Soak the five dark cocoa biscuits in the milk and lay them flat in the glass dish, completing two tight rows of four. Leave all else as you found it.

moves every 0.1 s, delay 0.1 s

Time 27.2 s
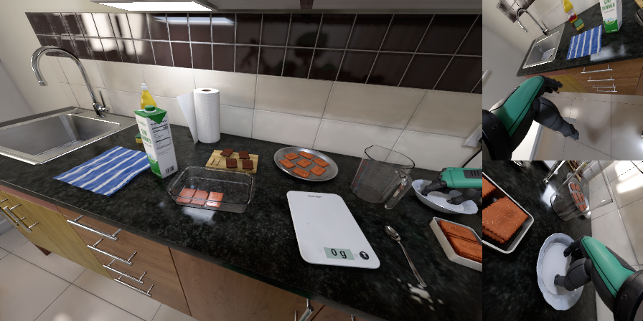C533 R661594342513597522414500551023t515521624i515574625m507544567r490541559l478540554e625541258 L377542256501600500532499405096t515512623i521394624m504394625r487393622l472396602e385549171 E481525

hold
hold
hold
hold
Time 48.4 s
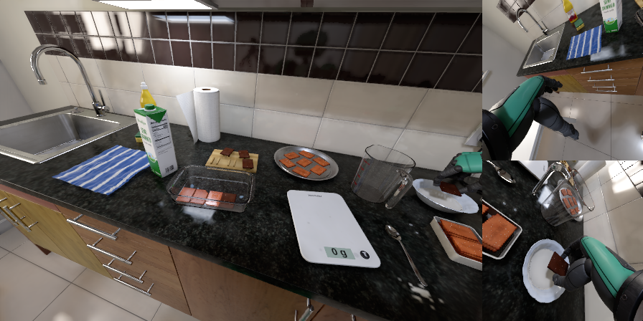C533 R661581341513597521415500553024t515520624i515573625m507544567r490541559l478541554e626539257 L378542256501600500532499405096t515512623i521394624m504394625r487393622l472396602e384549171 E481525

hold
hold
R500504499
R500509499
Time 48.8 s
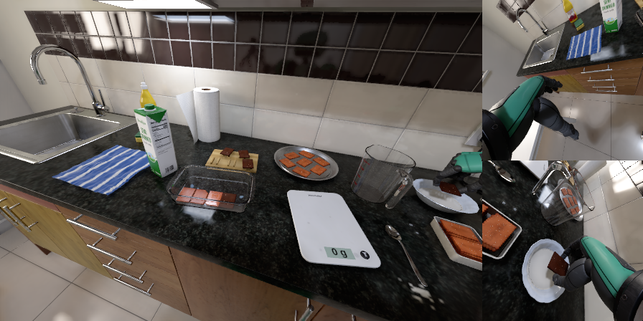C533 R661581341513597521415500553024t515520624i515573625m507544567r490541559l478541554e626539257 L378542256501600499532499405096t515512623i521394624m504394625r487393622l472396602e384549171 E481525

R500517500
R500522500
R500521500
R500517500
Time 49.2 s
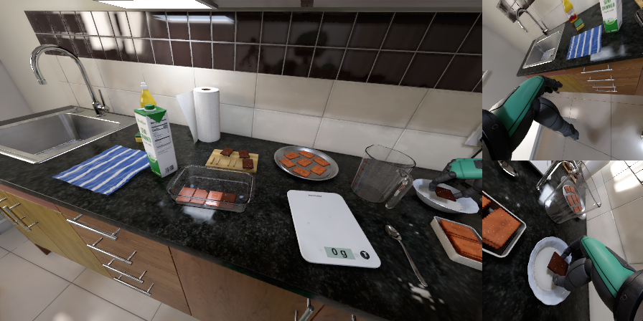C533 R661588341513597521415500553024t515520624i515573625m507544567r490541559l478541554e626540257 L378542256501600499532499405096t515512623i521394624m504394625r487393622l472396602e384549171 E481525

R500513499
R500510500
hold
R500501500
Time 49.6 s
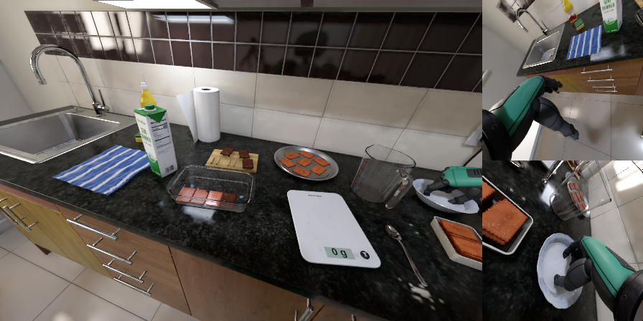C533 R661593341513597521415500553024t515520624i515573625m507544567r490541559l478541554e626540257 L378542256501600500532499405096t515512623i521394624m504394625r487393622l472396602e384549171 E481525

hold
hold
hold
hold
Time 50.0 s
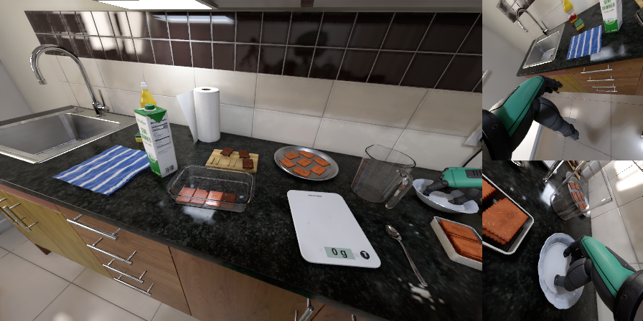C533 R661593341513597521415500553024t515520624i515573625m507544567r490541559l478541554e626540257 L378542256501600499532499405096t515512623i521394624m504394625r487393622l472396602e384549171 E481525

hold
hold
hold
hold
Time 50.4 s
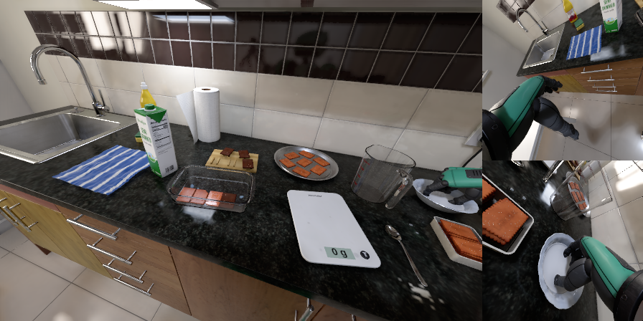C533 R661593341513597521415500553024t515520624i515573625m507544567r490541559l478541554e626540257 L378542256501600499532499405096t515512623i521394624m504394625r487393622l472396602e384549171 E481525

hold
hold
hold
hold
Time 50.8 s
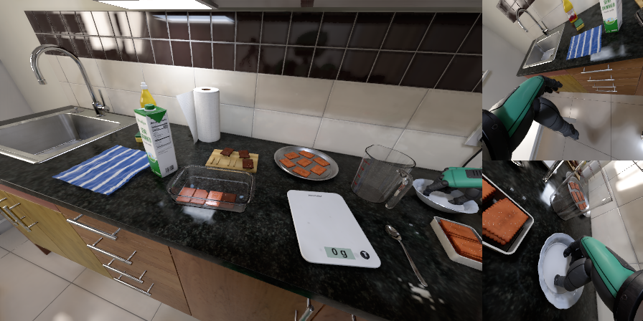C533 R661593341513597521415500553024t515520624i515573625m507544567r490541559l478541554e626540257 L378542256501600499532499405096t515512623i521394624m504394625r487393622l472396602e384549171 E481525

hold
hold
hold
hold
